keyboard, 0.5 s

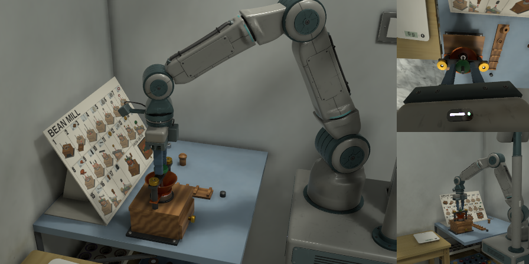R -92 584 956, -1 100 -1, 12 1 99, 35. Camera 767, 0 46 89, 100 -1 0

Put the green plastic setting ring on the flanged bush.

> z15
